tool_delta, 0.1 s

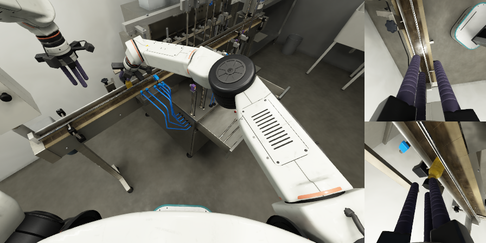R -295 499 633, -53 76 36, 63 64 -44, 28. L -404 401 472, 0 100 0, 70 0 -72, 36. Camera 1513, 0 82 57, 100 0 0

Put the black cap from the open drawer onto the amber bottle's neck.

R501503503495500500485 L500500500
